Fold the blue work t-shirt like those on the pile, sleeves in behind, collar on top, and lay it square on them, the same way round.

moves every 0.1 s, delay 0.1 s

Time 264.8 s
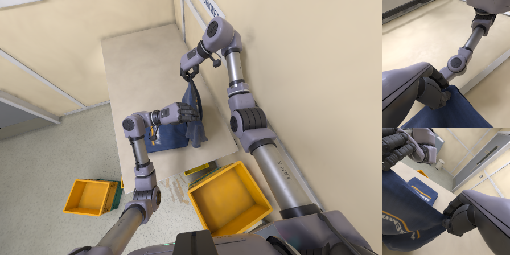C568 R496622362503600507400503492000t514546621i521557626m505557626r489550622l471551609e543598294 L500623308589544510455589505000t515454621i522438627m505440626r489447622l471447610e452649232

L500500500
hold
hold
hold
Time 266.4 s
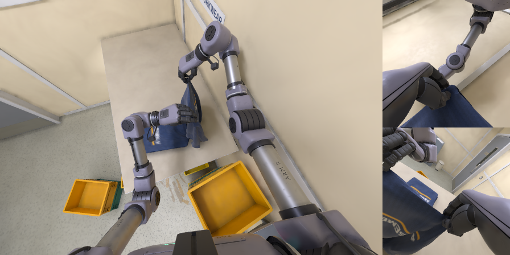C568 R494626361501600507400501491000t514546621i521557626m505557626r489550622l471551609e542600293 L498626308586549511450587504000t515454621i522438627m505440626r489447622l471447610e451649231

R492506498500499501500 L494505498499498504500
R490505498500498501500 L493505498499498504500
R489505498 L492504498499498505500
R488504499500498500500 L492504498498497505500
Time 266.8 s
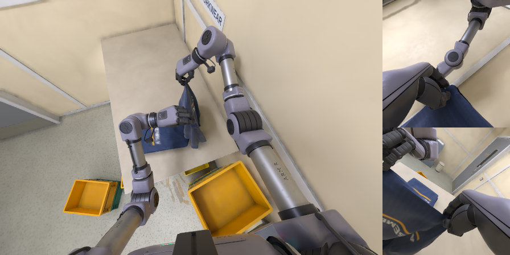C568 R490629360499600507401500489000t514546621i521557626m505557626r489550622l471551609e541601292 L495629307583555512444583501000t515454621i522439627m505440626r489447622l471447610e449650230

R488504498 L492504498498497504500
R488504497500499500500 L492503498499497504500
R487504497500498500500 L491503498499497504500
R488504498 L491503498499498504500
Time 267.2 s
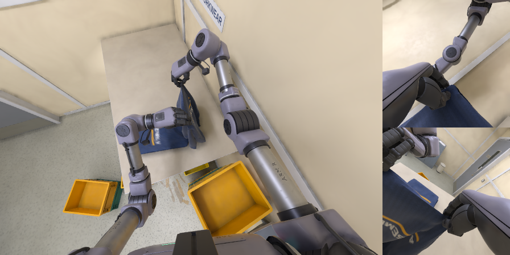C568 R485631359499600507401500487000t514546621i521557626m505557626r489550622l471551609e538600292 L492631307578561514439579496000t515454621i522439627m505440626r489447622l471447610e447650228

R488503498501499500500 L491503498499498504500
R488504498500498500500 L491503498499498504500
R487504497 L491504497499499504500
R488502498500499500500 L491503498499499504500
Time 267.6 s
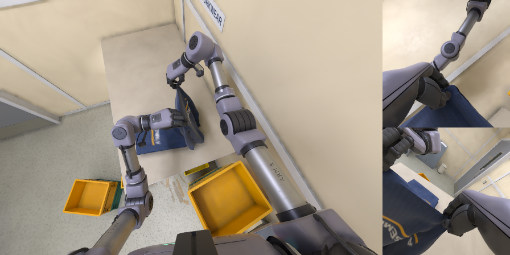C568 R479632358499600507401500484000t514546621i521557626m505557626r489550622l471551609e535598292 L487632306574566516434575493000t515454621i522439627m505440626r489447622l471447610e444651226

R487503498 L490503498499498504500
R487503498500499500500 L490503497500498503500
R488503497501498500500 L490503497500499503500
R488503497 L491503498499499504500
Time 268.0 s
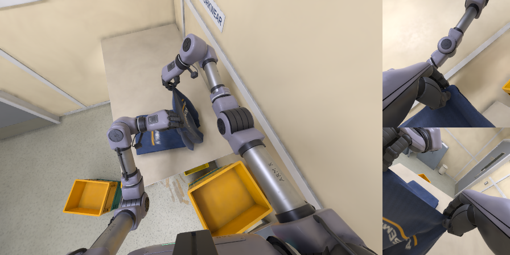C568 R474634357499600506402500482000t514546621i521557626m505557626r489550622l471551609e531596292 L483634305569570517430571491000t515454621i522439627m505440626r489447622l471447610e439651225

R488504498500499501500 L490503498499499504500
R488504498 L490503498499498504500
R489503498 L490503498
R489504498501500500500 L490504498500500502500
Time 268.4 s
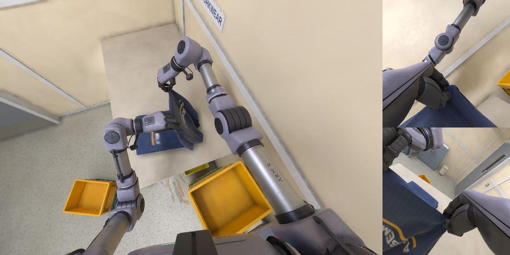C568 R468636356498600507402500481000t514546621i521557626m505557626r489550622l471551609e529594292 L478636304565574517427567489000t515454621i522439627m505440626r489447622l471447610e435651224

R489504498502500501500 L490504498500500502500
R489504498502501501500 L490504498500500502500
R490505497501501501500 L490505497499500502500
R490505498501501501500 L490505498499500502500t506467479
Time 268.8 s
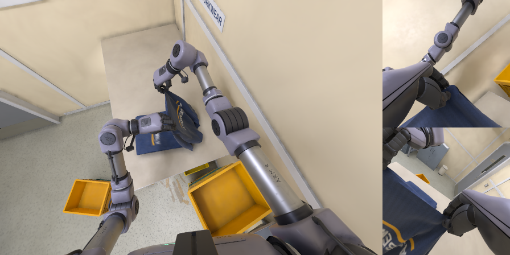C568 R463638355498600509402499481000t514546621i521557626m505557626r489550622l471551609e526595290 L473638303563576517425565488000t515454621i522439627m505440626r489447622l471447610e428650222

R489504498501501501500 L490504498500500502500
R490504497501501501500 L490504498500500502500
R490505498 L489505498
R492505498501501501500 L490504498500499501500
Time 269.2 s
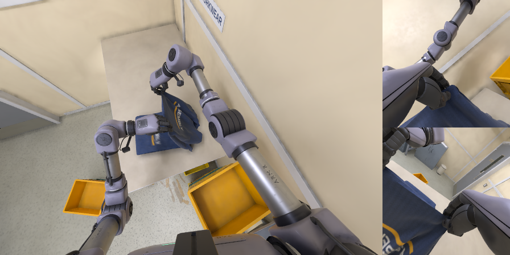C568 R459639354496599510402498483000t514546621i521557626m505557626r489550622l471551609e524596289 L469640302561578516423563488000t515454621i522439627m505440626r489447622l471447610e423650221

R495502499 L494502499
R498502499501500500500 L498501499500500501500
hold
hold
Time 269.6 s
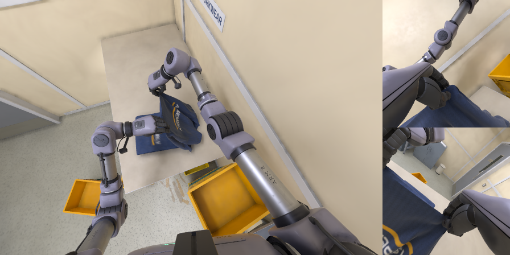C568 R457641354496599512401498484000t514546621i521557626m505557626r489550622l471551609e523597289 L467641301560579517422562487000t515454621i522439627m505440626r489447622l471447610e420649219

hold
hold
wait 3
R497501500500500503500 L497502499500500497500
R495503500499500505500 L494504499500500493500
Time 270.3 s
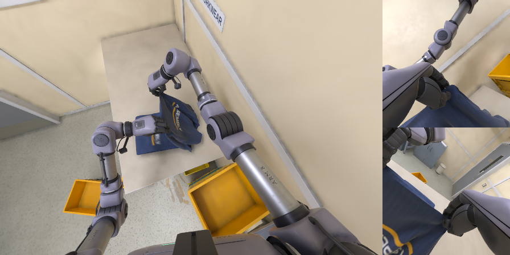C568 R457641354496599512401498483000t514546621i521557626m505557626r489550622l471551609e523597288 L467641301559579517422561488000t515454621i522439627m505440626r489447622l471447610e420649219

R493504498499500506500 L491505498501500491500
R494504499500500506500 L491505498501499491500
R494504498500500506500 L492505498500499492500
R494504499499500506500 L492505498500500492500
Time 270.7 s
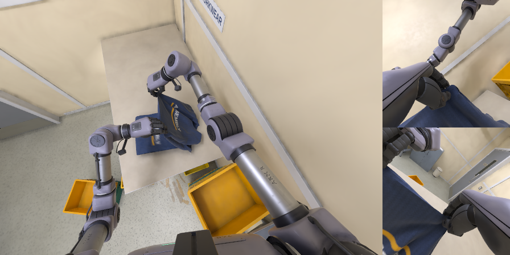C568 R453643353487598511402489483000t514546621i521557626m505557626r489550622l471551609e524600288 L463643301569570517431571488000t515454621i522439627m505440626r489447622l471447610e411647214

R493504499499500506500 L492505499501500492500
R494504499500500507500 L491505499501500491500
R494504498500500507500 L492505498500500491500
R494504499500500506500 L492505498500499492500
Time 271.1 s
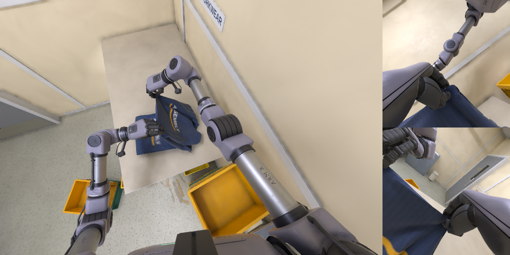C568 R450644353477597510404479483000t514546621i521557626m505557626r489550622l471551609e524601287 L460645300578560518441580488000t515454621i522439627m505440626r489447622l471447610e407645212

hold
hold
R500500500 L500500500
hold
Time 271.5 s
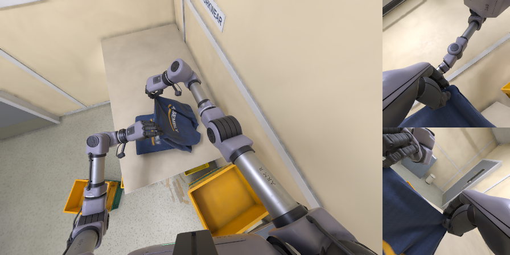C568 R449645352473596510404475484000t514546621i521557626m505557626r489550622l471551609e524602287 L459645300581556519445583488000t515454621i522439627m505440626r489447622l471447610e406645211

hold
hold
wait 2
R502500500 L502500500500501499500 B501500502
R505500500500501500500 L504500499 B502500504
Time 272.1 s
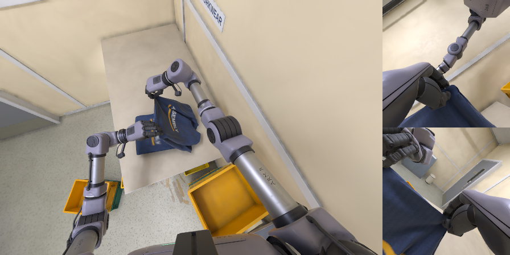C568 R449645352474596510404475484000t514546621i521557626m505557626r489550622l471551609e524602287 L459645300581556518445583488000t515454621i522439627m505440626r489447622l471447610e405645211

R508500499500502500500 L505499499500501500500 B504500506
R510500498 L506499498500502500500 B505500508
R512500499500502500500 L507500498501502500500 B505500510
R514500499500503500500 L509500498501502500500 B506500513
